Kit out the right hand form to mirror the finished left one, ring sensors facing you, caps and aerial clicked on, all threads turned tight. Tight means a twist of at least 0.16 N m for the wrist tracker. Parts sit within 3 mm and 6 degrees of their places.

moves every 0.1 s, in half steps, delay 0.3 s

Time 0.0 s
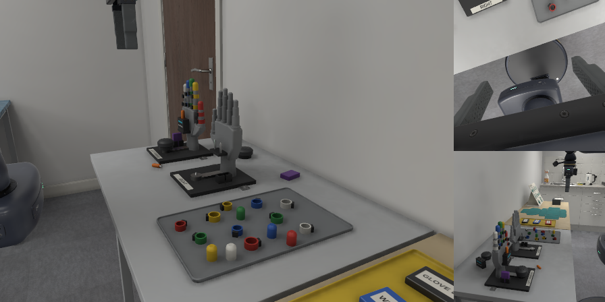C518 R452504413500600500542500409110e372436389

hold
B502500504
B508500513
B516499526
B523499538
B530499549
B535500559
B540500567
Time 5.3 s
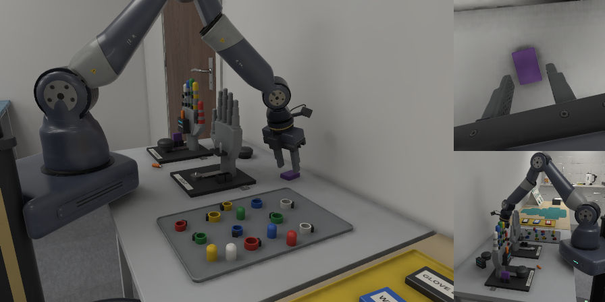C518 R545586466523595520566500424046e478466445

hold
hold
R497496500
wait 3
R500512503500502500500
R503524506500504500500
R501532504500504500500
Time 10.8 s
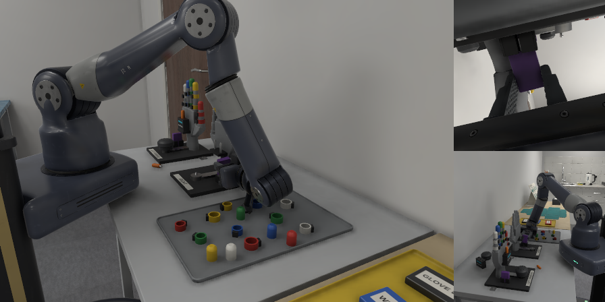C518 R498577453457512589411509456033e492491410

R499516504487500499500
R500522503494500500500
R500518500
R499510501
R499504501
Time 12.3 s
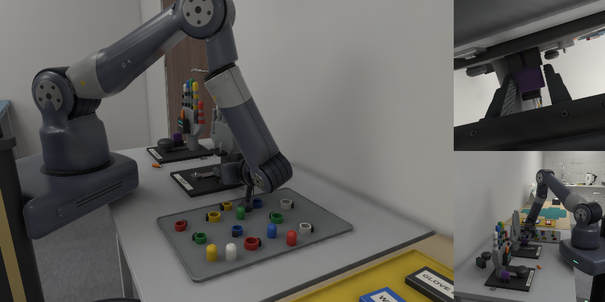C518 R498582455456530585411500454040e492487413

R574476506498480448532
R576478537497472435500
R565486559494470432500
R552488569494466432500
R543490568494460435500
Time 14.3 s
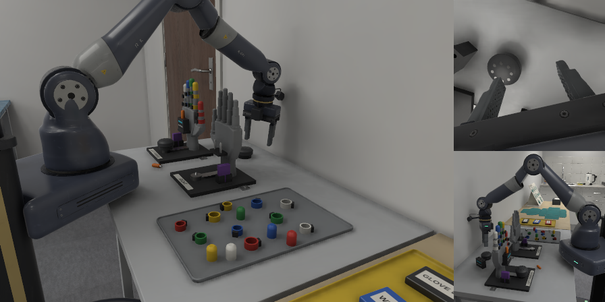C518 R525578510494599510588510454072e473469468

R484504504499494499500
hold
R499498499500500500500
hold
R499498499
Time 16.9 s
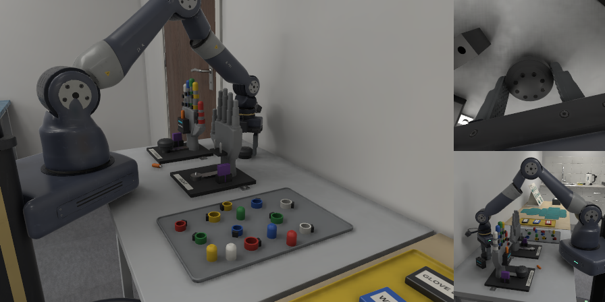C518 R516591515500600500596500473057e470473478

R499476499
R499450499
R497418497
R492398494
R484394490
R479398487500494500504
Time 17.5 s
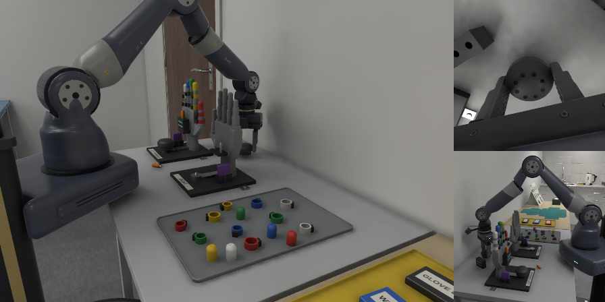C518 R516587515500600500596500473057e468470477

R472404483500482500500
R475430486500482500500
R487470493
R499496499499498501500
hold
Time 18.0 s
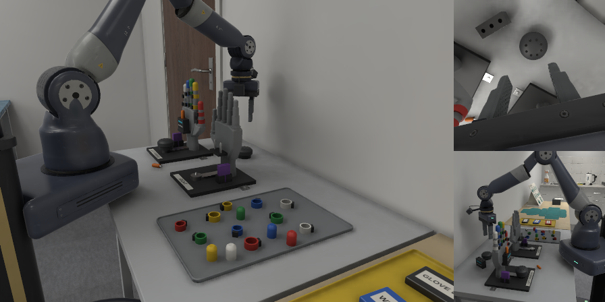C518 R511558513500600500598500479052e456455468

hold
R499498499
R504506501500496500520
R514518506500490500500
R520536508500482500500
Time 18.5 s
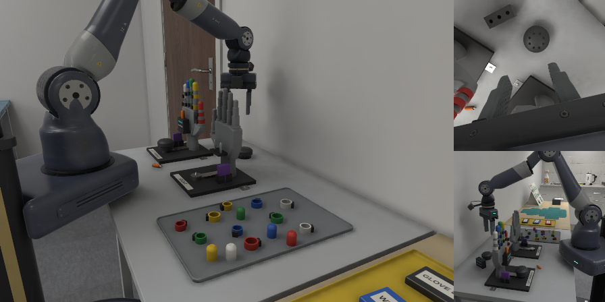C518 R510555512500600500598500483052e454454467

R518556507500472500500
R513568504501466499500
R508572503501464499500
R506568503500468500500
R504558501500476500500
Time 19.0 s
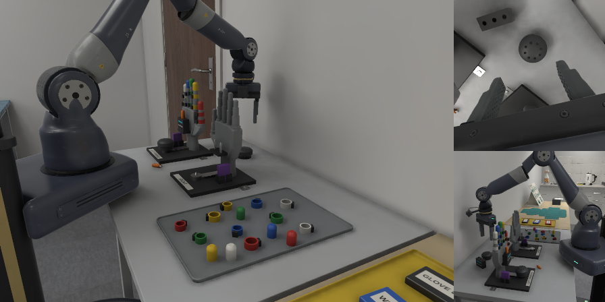C518 R514564514500600499600500500072e459458470

R503544500501484499500
R501524499501492499500
R500510500
hold
R499498499500500500500
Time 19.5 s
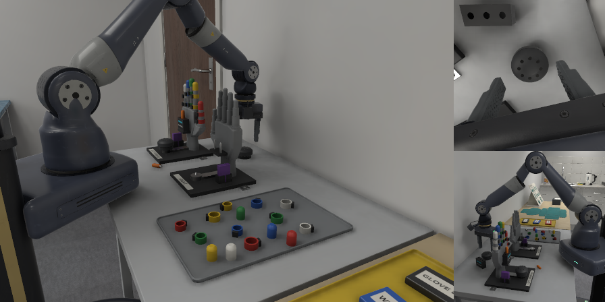C518 R515580515500600500597500523072e465466475

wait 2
R499516499500498500500
R499532499
R499542499
R500540500
R501526499
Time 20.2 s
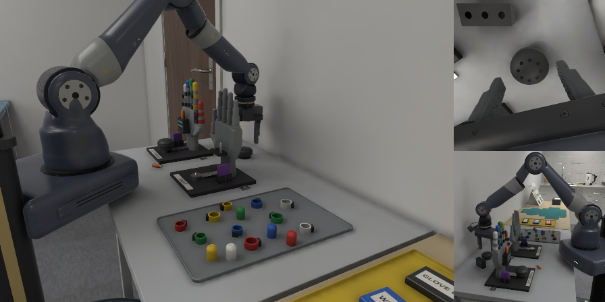C518 R516582515500600500597500524072e466468476

R500510497
R499500499
hold
R499498499500500500480
hold
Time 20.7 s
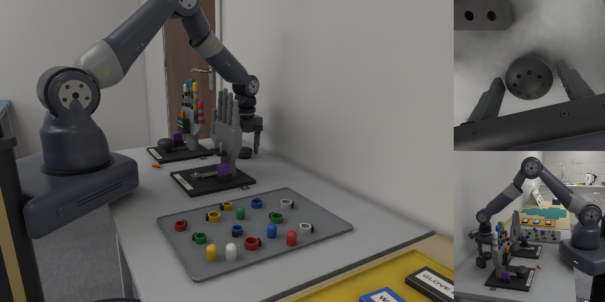C518 R516591515500600500597500524072e469472478

hold
hold
hold
hold
R500496500
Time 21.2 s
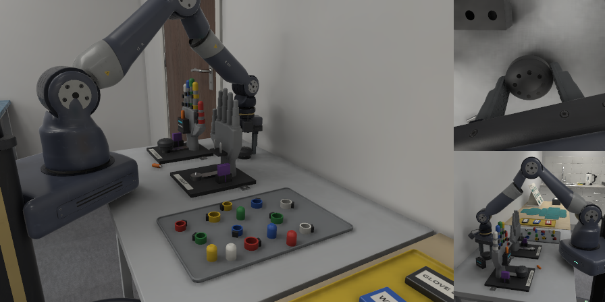C518 R516590515500600500597500524057e469472478

R500484500500498500500
R499464499500496500500
R497434497501490499500
R493408496500482500500
R487396493500478500500
R482396490500474500500
R475398486500472500500
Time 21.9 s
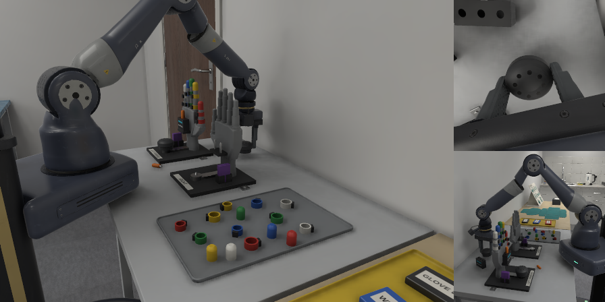C518 R516583515500600500596500528057e466468476

R467402482500470500500
R458410475499468501500
R448416468499466501500
R436432459500466500500
R428448451500464500500
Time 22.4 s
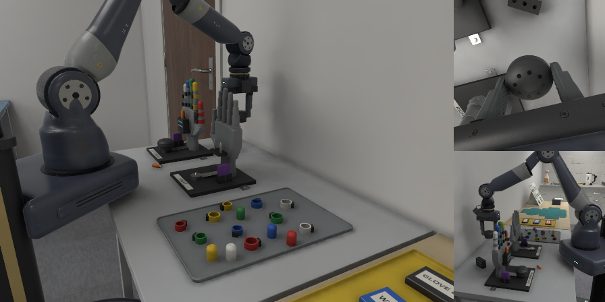C518 R511558512501600500588499548057e454453466

R425470445500464500500
R424488441499464501500
R426508438499466501500
R431524437500466500500
R439540434501464501500
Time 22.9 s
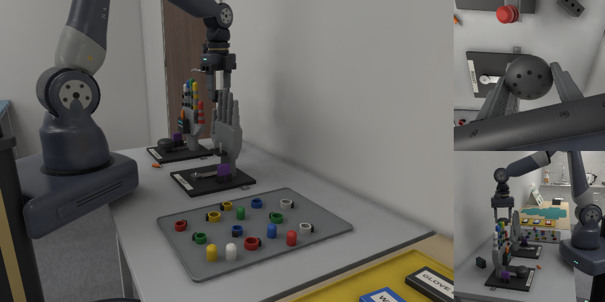C518 R495540502501600500567499574057e436441453

R446554432499464501500
R460564432499466501500
R472572432500468500500
R489578435500470500500
R504582439499472499500
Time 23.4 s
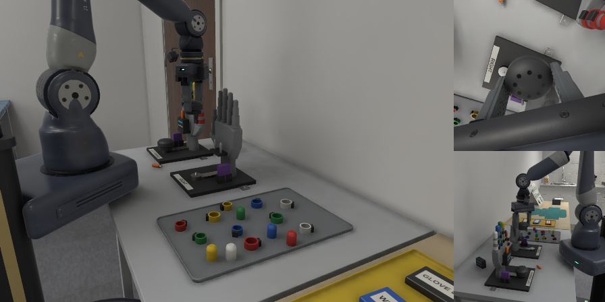C518 R475548483500600500536500593057e424437442

R520582443499474499500
R530578448500476500500
R532562459500482500500
R528546472499488499500
R517524486
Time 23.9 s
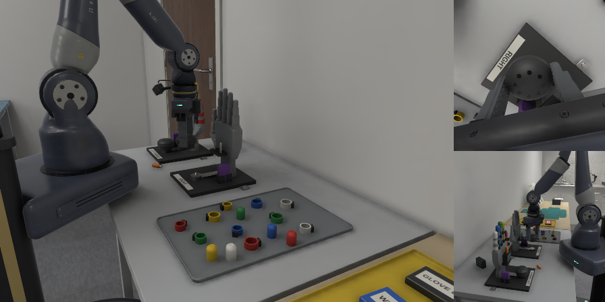C518 R472567467500600500511500599057e434439445

R510510493
R504502499
hold
hold
hold
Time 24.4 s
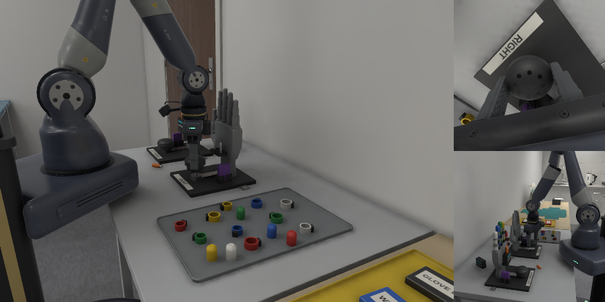C518 R479580459500600500499500600057e448444447

R500508497
R500516494
R500516497
R499510499
R500506500
R500504500500506500500
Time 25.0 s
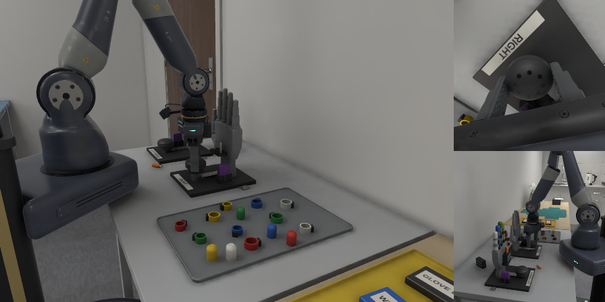C518 R479582459500600500499500600057e450446447

R499502499500544500500
R499502499499586499500
R499502499499604499500
R499502499500608500500
R499502499500610500500
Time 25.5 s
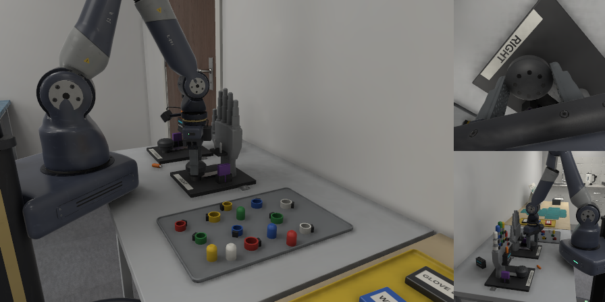C518 R479584459500600500513500599057e452446448

R499502499500608500500
R499502499500610500500
R499502499499610499500
R499502499500608497500
R499502499500608497500
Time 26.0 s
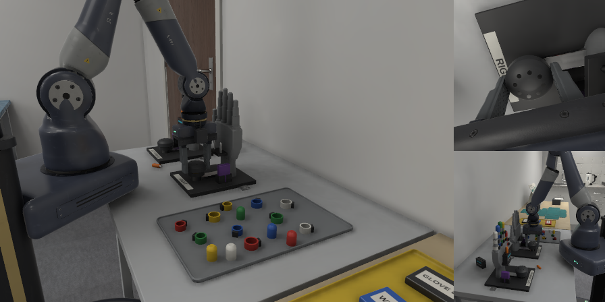C518 R479584458500600499585500552057e452446448

R499502499500610497500
R499502499500610497500
R500502500500608497500
R500502500499612499500
R500502500499610499500
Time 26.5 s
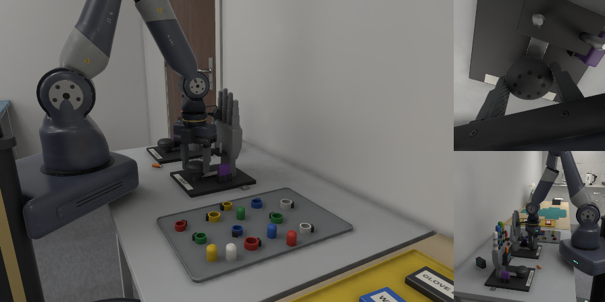C518 R479584458500600499584500446057e452447448

R500502500499608499500
R500502500499608499500
R500502500499608499500
R500502500499610499500
R500502500499610499500
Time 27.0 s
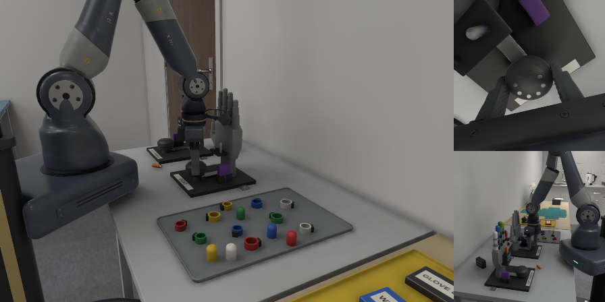C518 R479584459500600500498500400057e452447448

R500502500499610499500
R500504500499610499500
R500504500499610499500
R500504500500602500500
R500502500500566500500
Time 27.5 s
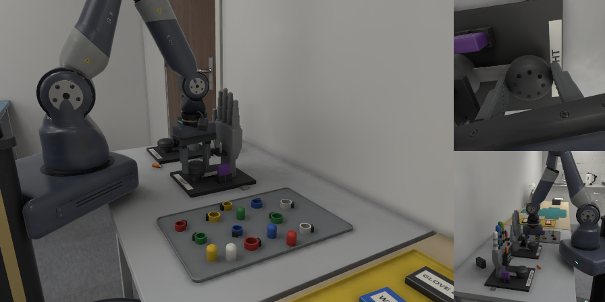C518 R479584459500600500415500448057e452447448

hold
hold
hold
R500504500500500500510
hold
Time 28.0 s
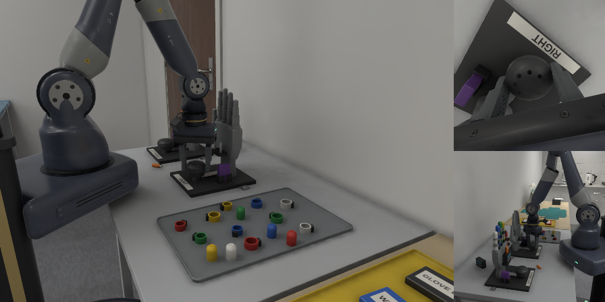C518 R479584459500600499401500514057e452447448

hold
hold
R499498499500476500500
R499498499500432500500
R500498500500400500500
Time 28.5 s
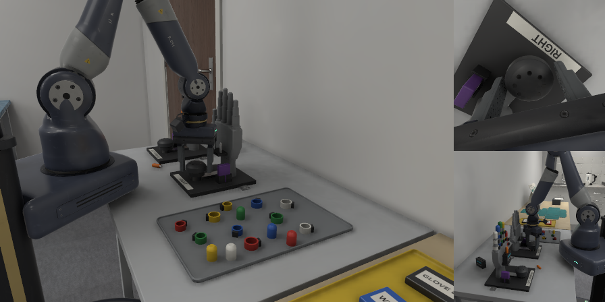C518 R479585459500600499401500514067e453447449

R500498500500390500500
R500500500499390501500
R499500499499388501500
R499500499500390500500
R499500499501388501500
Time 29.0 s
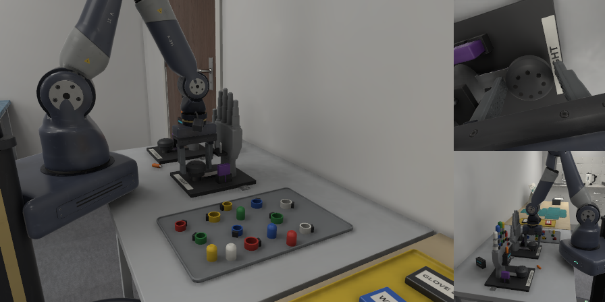C518 R479584459500600499418500443067e452447449

R500500500500388503500
R500500500499388501500
R499498499500390500500
R499498499500388500500
R501500499500390500500
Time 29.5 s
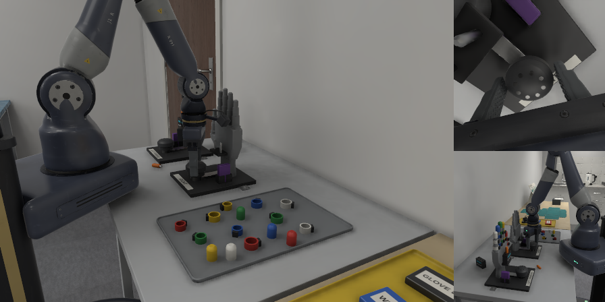C518 R479584459500600499507499400067e452447449

R500500500499388501500
R500500500499390501500
R500500500500390500500
R501500499500390500500
R500500497499390501500
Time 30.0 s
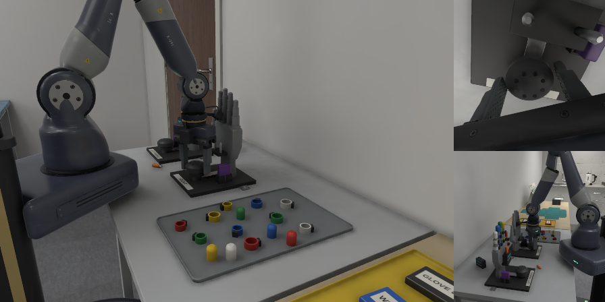C518 R479584459500600499590499456067e452447449

R499500499499390501500
R500498500500388503500
R500498500501388501500
R500500500500390500500
R500500500500390500500
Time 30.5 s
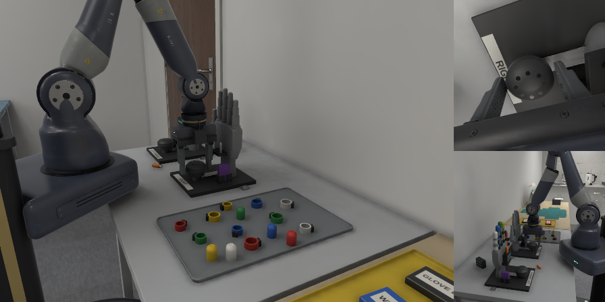C518 R479584458500600499589500546067e452447449

R500500500500390500500
R500500500500414500486
R500500500500458500500
hold
hold
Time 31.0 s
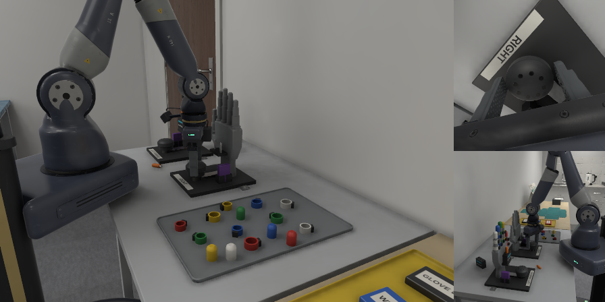C518 R479584458500600499505501600067e452447448

hold
R500498500500500500500
R500500500500524500500
R499500499500570500500
R499502499500600500500
R499502499500608500500
R499502499501610499500
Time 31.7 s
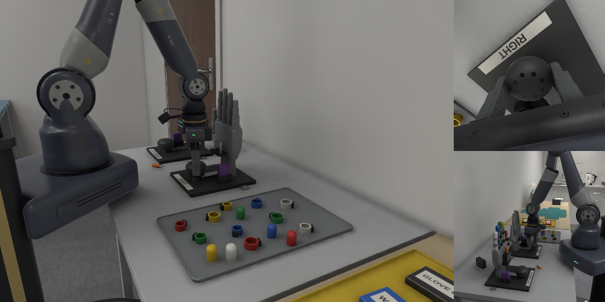C518 R479584459500600499493501600057e452447449

R499502499500610497500
R499502499500612497500
R499502499501610499500
R499502499501612499500
R499502499500612497500
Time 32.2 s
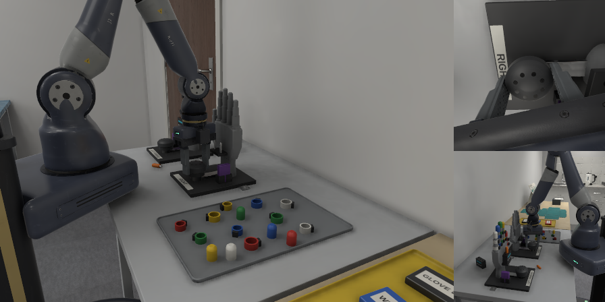C518 R479584459500600499580501560057e452447449

R499502499500612497500
R499502499500612497500
R499502499500610497500
R499502499499612499500
R499502499499612499500
